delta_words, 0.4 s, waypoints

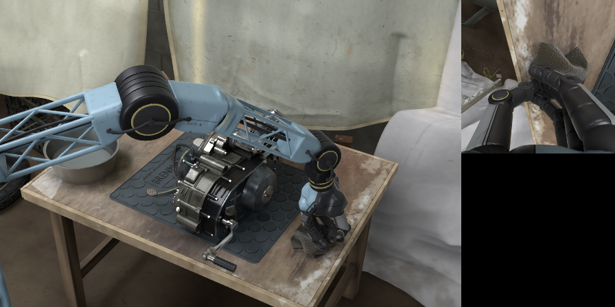R 270 1219 1297, 18 98 3, -79 13 60, 0, tips 0 -8 174, 30 -9 173, 0 14 181, -30 -7 173. Camera 1810, 1 59 80, 100 -2 0

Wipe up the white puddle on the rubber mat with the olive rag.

R left 14 down 2 away 3 tipaway 0t500518490i500500499m500479491r500500500
